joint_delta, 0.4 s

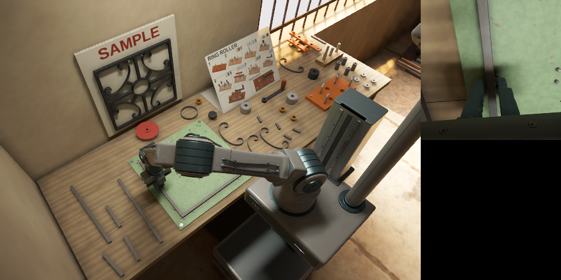R joints 25 59 -39 101 55 41 -3, 369 -415 31, 0 0 -100, -100 3 0, 19. Torso joints 582. Base. Camera 612 193 1134, -40 -47 -79, -76 65 0

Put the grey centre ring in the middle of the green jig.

R536464476506466528472540 B500500500
